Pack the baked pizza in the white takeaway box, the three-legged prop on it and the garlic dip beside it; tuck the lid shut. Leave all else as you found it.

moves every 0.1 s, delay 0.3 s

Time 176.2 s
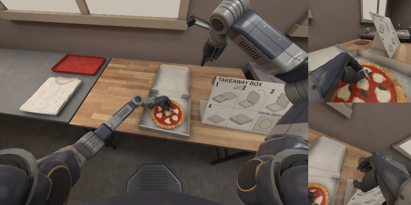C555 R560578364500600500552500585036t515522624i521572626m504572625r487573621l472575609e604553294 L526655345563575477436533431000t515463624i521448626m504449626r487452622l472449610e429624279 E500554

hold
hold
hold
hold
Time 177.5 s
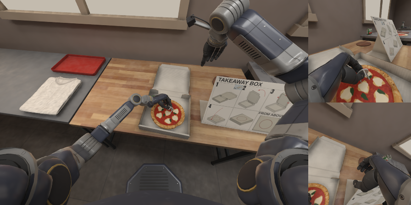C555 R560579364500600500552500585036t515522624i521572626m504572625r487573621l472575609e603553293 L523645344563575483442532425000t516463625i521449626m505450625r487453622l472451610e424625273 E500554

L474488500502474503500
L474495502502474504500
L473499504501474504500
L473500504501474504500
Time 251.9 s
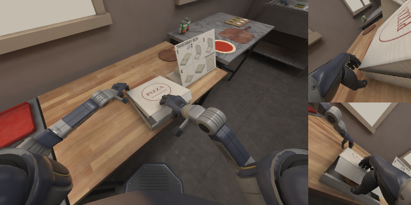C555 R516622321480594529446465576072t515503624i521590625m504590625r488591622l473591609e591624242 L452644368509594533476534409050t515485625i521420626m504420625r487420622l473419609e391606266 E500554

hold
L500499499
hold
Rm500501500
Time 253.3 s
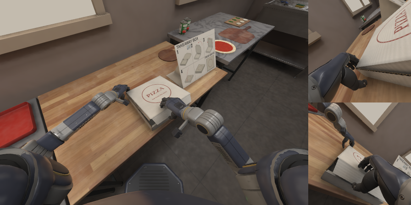C555 R515624322480594528446465577055t515514624i521581626m504587626r488580622l473582610e590625243 L453645367509594533476534409050t515485625i521420626m504420625r487420622l473419609e391607265 E500554

R499498501t500503500i500497500m500497500r500497500l499497500
R499499501t500503500
R499499501t500503500i500497500m500498500r500498500l500497500 L501499498
Rm500498500
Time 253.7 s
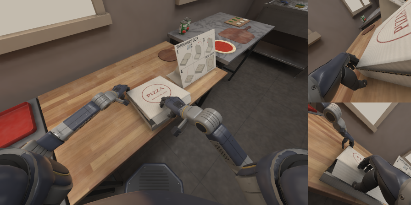C555 R515624323480594528446465577048t515517624i521577626m504584625r488577622l473579610e589625244 L453645367509594533476534409050t515485625i521420626m504420625r487420622l473419609e391607265 E500554

Rt500504500i500497500m500498500
R500500499t500504499m500498499r500497500l500498500
Rt500505499i500497499m500498499l500497500 Li500501500
R500500499500500500500m500498500r500497500
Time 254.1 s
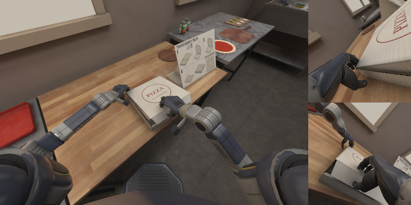C555 R514624323480594528446465577044t515518625i521574626m504581625r488575622l473576610e589625245 L453644366509594533476534409050t515485625i521420626m504420625r487420622l473419609e391607265 E500554

R500500500501500501500i500499500r500502500l500502500
R499501501504500502500 L501500498
R497503503508500505500t500503500m500499500
R496504505511500508500 L502499498
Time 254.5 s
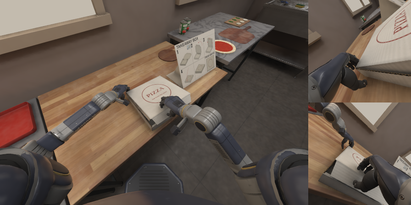C555 R514624323480594528446465577039t515521624i521571625m504579625r488572622l473573610e589625245 L453644366509594533476534409050t515485625i521420626m504420625r487420622l473419609e391607265 E500554

R496504507512500508500i500499500r500496500l500496500 L502499498
R495505507511500508500t500501500i500502500m500496500r499500500l500500499e510492487
R495507506508500506500l500501500e510492494 Li500503500
R497510503504500504500t501503500r500502500e507494497
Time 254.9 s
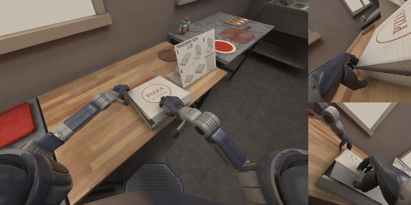C555 R513625326472588540450452572040t515519624i521571625m504578625r488574622l473576610e591624236 L453645366509594533476534409051t515485625i521419626m504420625r487420622l473419609e392607265 E500554

R498511500502500502500t502506500e505496497 Li501504499
R499511498t502508499e505496498
R500510498t503509499
R500508499t503510499 Li502503500
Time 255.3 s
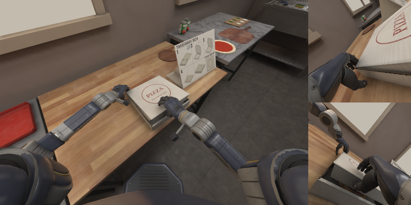C555 R511628328467581548454442567044t513514625i521573625m504574625r487574622l473576609e595621233 L453645366509594533476534409051t515485625i519419625m504420625r487420622l473419609e392607265 E500554

R500505499t504509499e503498502
Rt504509499e503498503 Li503504500
Rt504509499
Rt504509500
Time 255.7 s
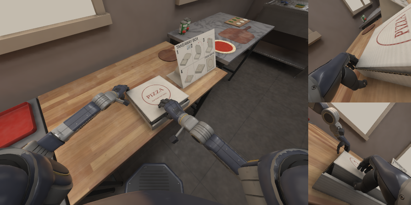C555 R512632327467581548454442567042t514517624i521573625m504574625r488574622l473576609e597620232 L453645366508594533476534409050t515485625i520420625m504420625r487420622l473419609e392607265 E500554

hold
hold
Li502504501
Rt504509499
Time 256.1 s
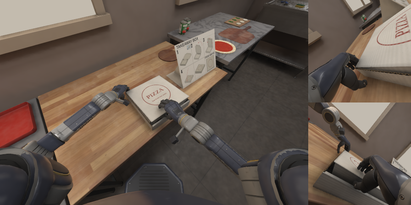C555 R512632327467581548453442567040t514519624i521573625m504574625r488574622l473576610e597619232 L453645366508594533477534409050t515485625i521420625m504420625r487420622l473419609e392607265 E500554

hold
Li501505500
L504500497
Rt504509499
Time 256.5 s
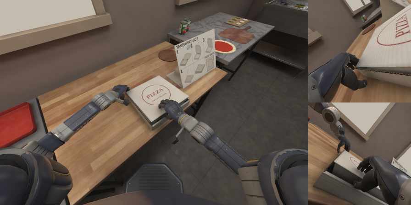C555 R512632327467581548453442567039t514520625i521573625m504574625r488574622l473576609e597619232 L453645366508594533477534409050t515485625i521420626m504420625r487420622l473419609e392607265 E500554

Li501505499
Rt505509499
Li501505499
hold
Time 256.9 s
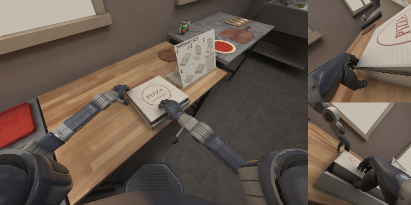C555 R512632327467581548453442567039t515520625i521573625m504574625r488574622l473576609e597619232 L453645366508594533477534409050t515485625i521420626m504420625r487420622l473419609e392607265 E500554

hold
hold
Rt503508498
hold
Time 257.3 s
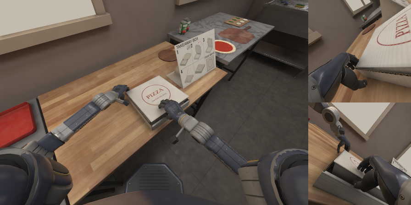C555 R512632327467581548453442567039t516520625i521573625m504574625r488574622l473576610e597619232 L453645366508594533477534409050t515485625i521421625m504420625r487420622l473419609e392607265 E500554

Li502504500
hold
hold
hold
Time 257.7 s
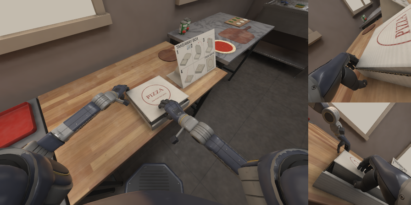C555 R512632327467581548453442567038t516521624i521573625m504574625r488574622l473576610e597619232 L453645366508594533477534409050t515485625i521421625m504420625r487420622l473419609e392607265 E500554

Rt503507500
Rt502506500
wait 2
Li501504501
hold
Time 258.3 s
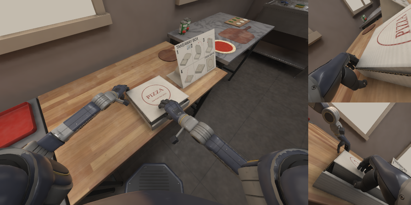C555 R512632327467581548453442567039t515520624i521573625m504574625r488574622l473576610e597619232 L453645366509594533477534409050t515485625i521420626m504420625r487420622l473419609e392607265 E500554

hold
hold
Li502505499
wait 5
Li501504500
hold
hold
R498498500497500498500t502500500i500507500m500507500r500507500l500507500
R498497501493500495500t502489500i500515500m500515500r500513500l500512500
R498496501490500493500t502485500i500515500m500515500r500514500l500511499 L503500499
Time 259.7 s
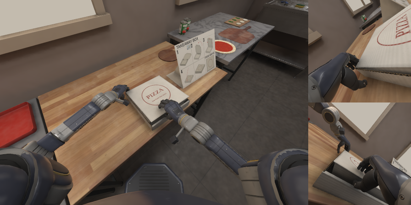C555 R512632327467581548453442567039t515520624i521573625m504574625r488574622l473576610e597619232 L453645366509594533477534409050t515485625i521421626m504420625r487420622l473419609e392607265 E500554

R499497500488500491500t502486500m500509500r500510500 Li501503499
R500497499487500491500t501488500l500504499 L501500499
R500497498488500492500t500492499l500502500
R501497497493500494500t499499500l500501500 L500499500i500500501
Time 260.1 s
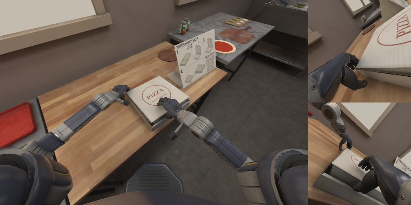C555 R512631327475590536448457574067t516507625i521589625m504590625r488589622l473589609e597620243 L453645366509594533476534409049t515485625i522423625m504420625r487420622l473419609e392607265 E500554

R502499497497500497500t498502500l500501500 Li500499501
R502499497
R501500496t499502500 Li500499500
R502500497 Li500499500
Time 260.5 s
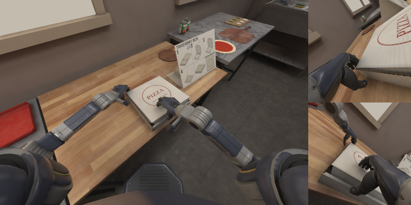C555 R512631326483596524445471578074t516501624i521590625m504590625r488591622l473591608e595621252 L453645366509594533476534409049t515485625i522423626m504420625r487420622l473419609e392607265 E500554

R502500497 Li499499500
R502501497 Li499499500
R502501497
R502501497
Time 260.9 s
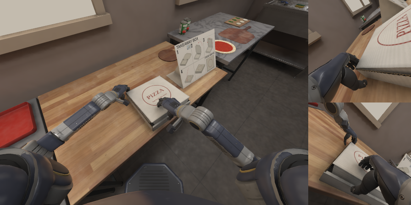C555 R513631325483596524445471578072t515503624i521590625m504590625r488591622l473591609e595621251 L453645366509594533476534409049t515485625i521422626m504420625r487420622l473419609e392607265 E500554

R502500497
R502500497
hold
hold
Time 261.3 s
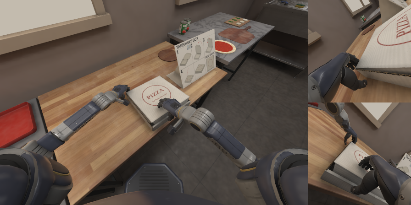C555 R514632324483596524445471578072t515503624i521590625m504590625r488591622l473591609e596620250 L453645366509594533476534409050t515485625i521421626m504420625r487420622l473419609e392607265 E500554

hold
R500502499
R501505498
R501508498501500501500
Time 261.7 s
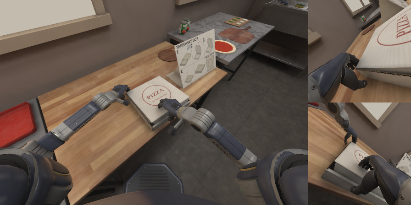C555 R514632324483596524445471578072t515503624i521590625m504590625r488591622l473591609e596620249 L453645366509594533476534409050t515485625i521421626m504420625r487420622l473419609e392607265 E500554

R501512498501500501500
R501512498501500501500
R501510498501500501500m500499500
R501508498502500501500
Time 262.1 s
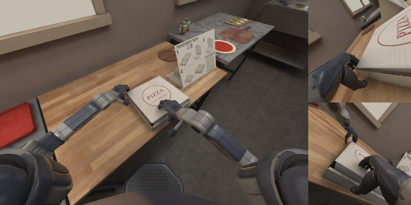C555 R514635324482595525445469578072t515503624i521590625m504591625r488591622l473591609e597620246 L453645366509594533476534409050t515485625i521421626m504420625r487420622l473419609e392607265 E500554

R501508498502500501500
R501507499
R500505499
R500502499
